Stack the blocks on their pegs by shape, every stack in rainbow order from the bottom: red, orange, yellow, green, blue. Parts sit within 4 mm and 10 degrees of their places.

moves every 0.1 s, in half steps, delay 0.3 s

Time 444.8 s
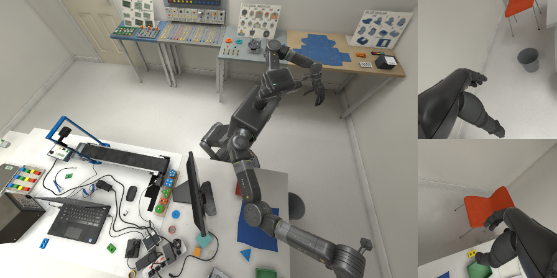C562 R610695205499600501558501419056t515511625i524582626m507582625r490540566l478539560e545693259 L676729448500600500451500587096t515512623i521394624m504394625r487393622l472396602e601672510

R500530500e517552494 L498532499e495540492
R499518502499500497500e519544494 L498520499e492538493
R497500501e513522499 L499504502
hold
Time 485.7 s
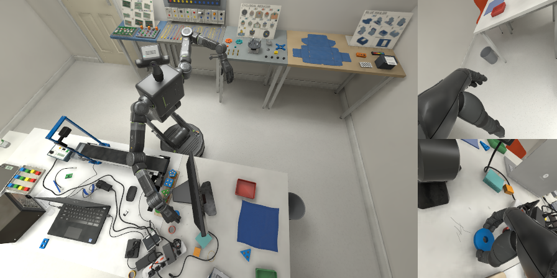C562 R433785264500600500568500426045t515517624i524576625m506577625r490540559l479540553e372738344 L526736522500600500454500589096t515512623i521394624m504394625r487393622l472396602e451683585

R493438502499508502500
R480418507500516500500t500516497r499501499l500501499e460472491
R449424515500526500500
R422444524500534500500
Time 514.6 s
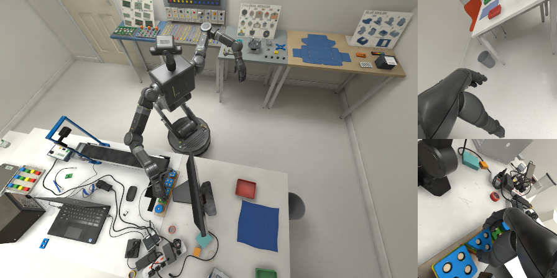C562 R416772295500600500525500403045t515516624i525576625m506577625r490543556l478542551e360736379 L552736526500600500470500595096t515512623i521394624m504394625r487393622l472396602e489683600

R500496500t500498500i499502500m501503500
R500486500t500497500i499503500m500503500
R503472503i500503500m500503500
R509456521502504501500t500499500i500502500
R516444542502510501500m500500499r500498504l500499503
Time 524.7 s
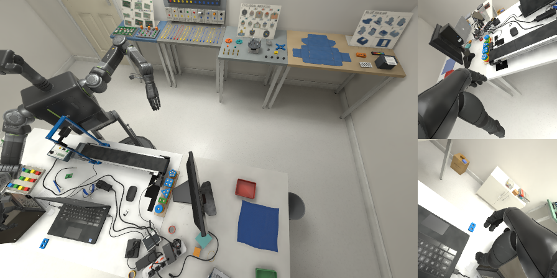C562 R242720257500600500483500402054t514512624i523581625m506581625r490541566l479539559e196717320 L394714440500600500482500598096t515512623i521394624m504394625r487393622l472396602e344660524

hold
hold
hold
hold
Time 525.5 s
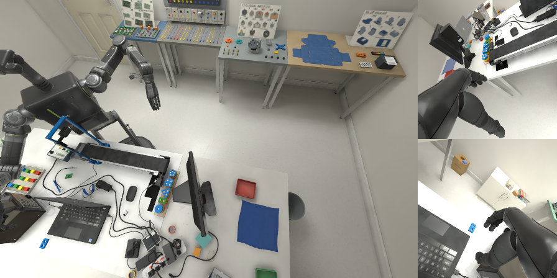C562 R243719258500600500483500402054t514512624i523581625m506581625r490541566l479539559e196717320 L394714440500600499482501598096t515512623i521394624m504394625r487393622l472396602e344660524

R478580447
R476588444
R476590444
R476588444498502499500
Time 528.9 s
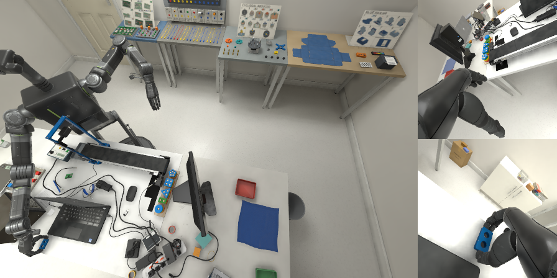C562 R228785223501600500484500401049t515514625i524577626m506578626r490540566l479539560e208725322 L394714441500600499482501598096t515512623i521394624m504394625r487393622l472396602e344660524

Rt501516497i499491498m500491498r500500497
Ri500490499r500500497l501501498
Rr500500497l500500498
Rr500500497l500500498
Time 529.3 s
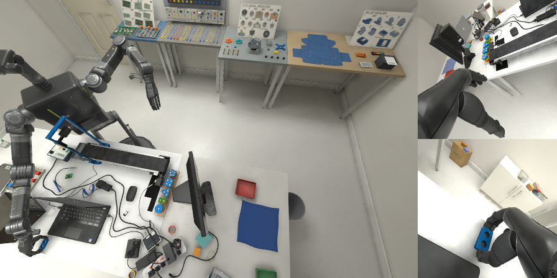C562 R228785223501600500484500401048t515517624i523579625m506579625r490540563l479539556e208725322 L394714441500600499482501598096t515512623i521394624m504394625r487393622l472396602e344660524

hold
Rr500501498l500501498
R501496498
R501484498
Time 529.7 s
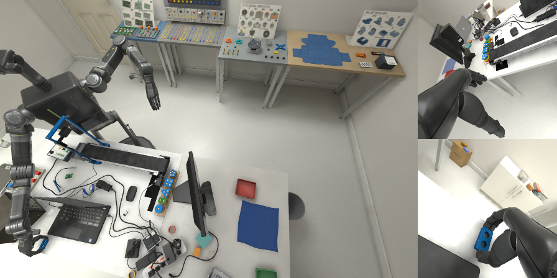C562 R228785223501600500484500401047t515516624i524578625m507579625r490540559l479540554e208725322 L394714440500600499482501598096t515512623i521394624m504394625r487393622l472396602e344660524

R501470503501498503500r499501499l500501499
R508460529501494503500
R518454558500490500500e431522534
R527444575501484498500r500501499l500500499
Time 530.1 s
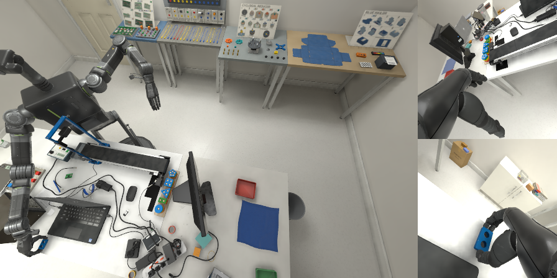C562 R228782223500600500485500401047t515516624i524578625m507579625r490541557l478541552e207724322 L394714440500600499482501598096t515512623i521394624m504394625r487393622l472396602e344660524

R536436580503478499500
R542430576502472501500
R547426569502470501500
R547422563503468499500
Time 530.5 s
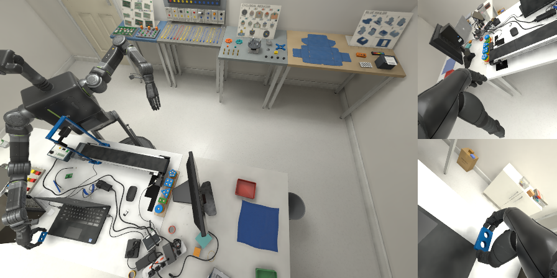C562 R234770238500600500496500400047t515516624i524578625m507578625r490542556l478542551e193728329 L394714441500600499482501598096t515512623i521394624m504394625r487393622l472396602e344660524

R547418556503468499500
R549414551503468499500
R552412543503468499500
R555408536503470499500
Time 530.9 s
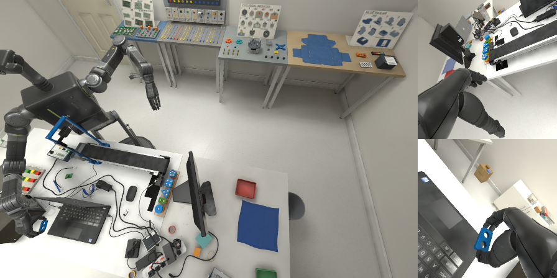C562 R244754252500600500519500402047t515516624i524578625m507578625r490542556l478542551e186726331 L394714441500600499482501598096t515512623i521394624m504394625r487393622l472396602e344660524

R555408530500472500500t502517498r500501500
R555414519500476500500
R550424508503482499500
R541448499503488499500
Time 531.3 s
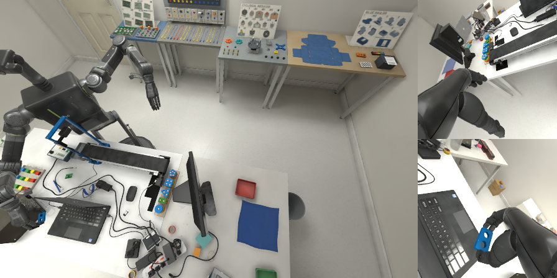C562 R255735261500600500540500408047t515516624i524578625m507578625r490542556l478542551e188721325 L394714441500600499482501598096t515512623i521394624m504394625r487393622l472396602e344660524

R531474492500492500500
R517492494
hold
R499500497501500498500
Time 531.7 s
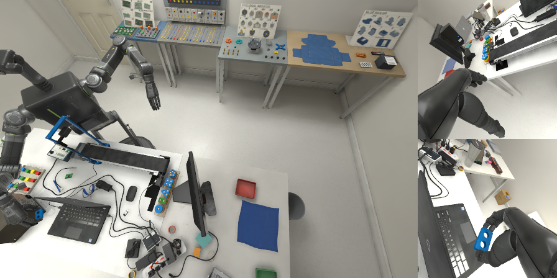C562 R264723262500600500549500413047t516516625i524578625m507578625r490543556l478542551e197716319 L395714441500600499482501598096t515512623i521394624m504394625r487393622l472396602e344660524

hold
hold
B499500499
B494498490
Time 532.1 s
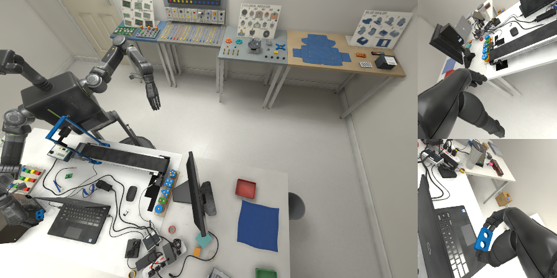C562 R264723261500600500549500413047t516516625i524578625m507578625r490543556l478542551e197716319 L394714441500600499482501598096t515512623i521394624m504394625r487393622l472396602e344660524

B485495473
B475493455
B467492443
B464491439
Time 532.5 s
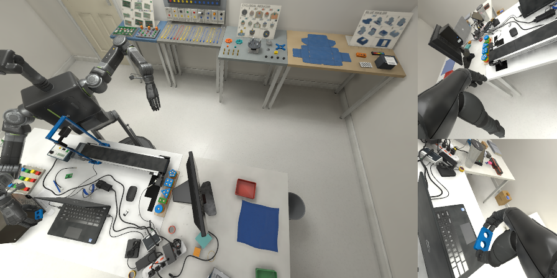C562 R257724263500600501546501411047t516516625i524578625m507578625r490543556l478542551e191716323 L394714437500600500486500599096t515512623i521394624m504394625r487393622l472396602e345660523

B466491442
B473493453
B483495469
B493498487
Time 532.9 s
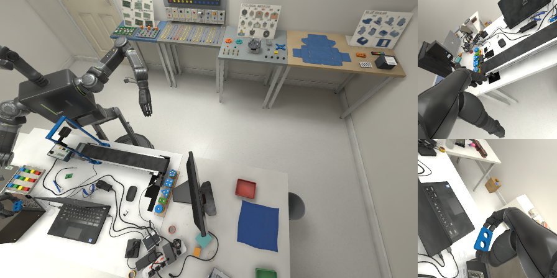C562 R217723277501600500530500405047t516516625i524578625m507578625r490543556l478542551e164716347 L381713425500600499503501600096t515512623i521394624m504394625r487393622l472396602e350660517

R507502492 B497503498
B495508500
B490513498
B484518497
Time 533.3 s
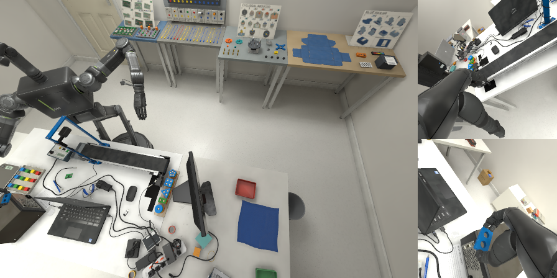C562 R206723282501600500525500403047t516516625i524578625m507578625r490543556l478542551e157716356 L378714421500600500509500600096t515512623i521394624m504394625r487393622l472396602e353660515

B479523497
B476528496
B473533495
B469536495
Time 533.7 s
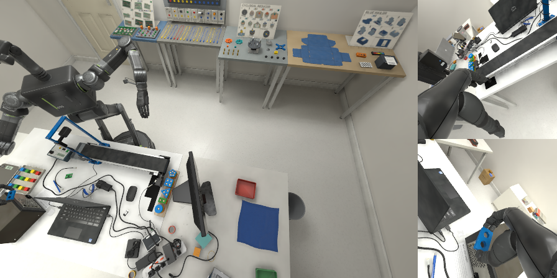C562 R209723291500600500524500403047t516516625i524578625m507578625r490543556l478542551e160716365 L383714428500600500510500600096t515512623i521394624m504394625r487393622l472396602e357660523

B466540494
B463544493
B461547493
B458549493
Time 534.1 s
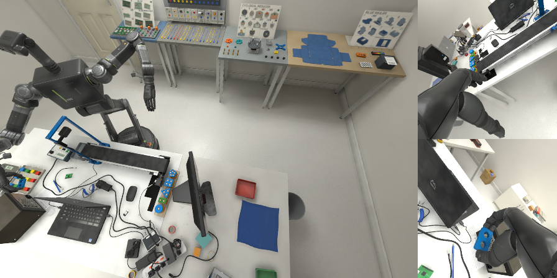C562 R217723309500600501522500403047t516516625i524578625m507578625r490543556l478542551e169716384 L393714444500600500511500599096t515512623i521394624m504394625r487393622l472396602e369660539

B456552492
B455554492
B454556492
B453556491
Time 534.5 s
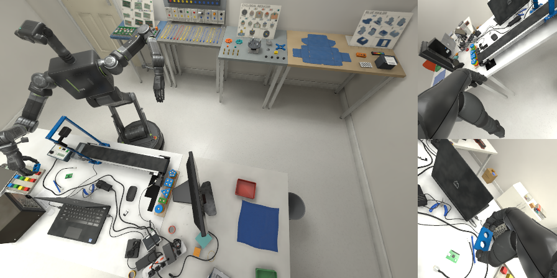C562 R228723334500600500520500402047t516516625i524578625m507578625r490543556l478542551e182716409 L407714465500600499513501599096t515512623i521394624m504394625r487393622l472396602e385660560

B453556491
B452557491
B453556492
B454554492
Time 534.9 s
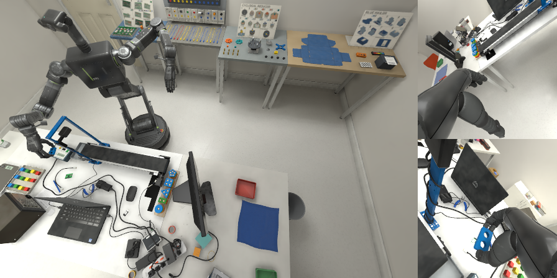C562 R242723361500600500518500402047t516516625i524578625m507578625r490543556l478542551e197716438 L424714487500600499516501599096t515512623i521394624m504394625r487393622l472396602e404660583

B455553492
B458551492
B459549493
B462545494
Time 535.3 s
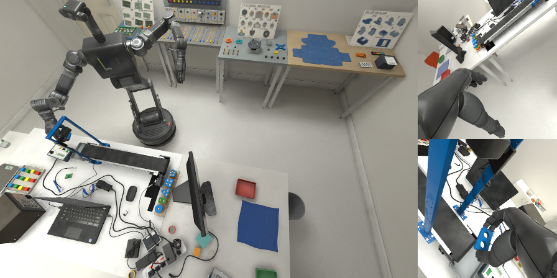C562 R255723389500600500515500401047t516516625i524578625m507578625r490543556l478542551e213716466 L441714510500600499518501598096t515512623i521394624m504394625r487393622l472396602e423660606

B465542494
B468538494
B471534494
B475530495
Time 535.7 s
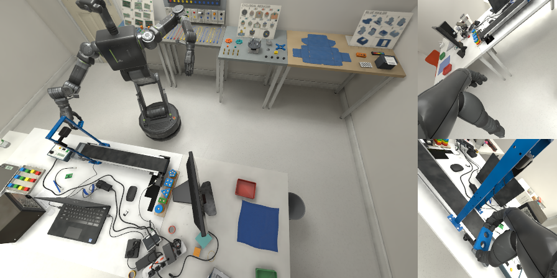C562 R268723411500600500513500401047t516516625i524578625m507578625r490543556l478542551e227716489 L455714529500600499520501598096t515512623i521394624m504394625r487393622l472396602e440660624

B479525496
Rt501517497i499491499m500493499 B483520497
B487515498
B491510499
